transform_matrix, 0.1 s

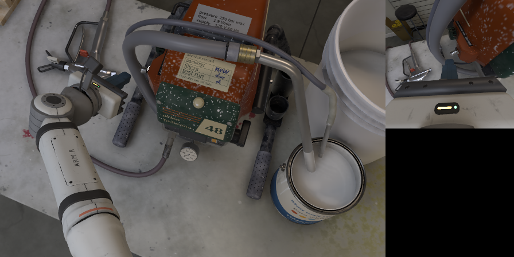R 791 -68 240, 44 -65 -62, -83 -56 0, 0. Camera 366 -51 1027, 31 -13 -94, -38 -92 0
matrix: 0.351 -0.825 0.442 0.791 -0.508 -0.565 -0.651 -0.068 0.787 0.004 -0.617 0.240; gripper: 0.000

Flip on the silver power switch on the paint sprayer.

matrix: 0.345 -0.825 0.447 0.795 -0.505 -0.565 -0.653 -0.072 0.791 -0.001 -0.612 0.232
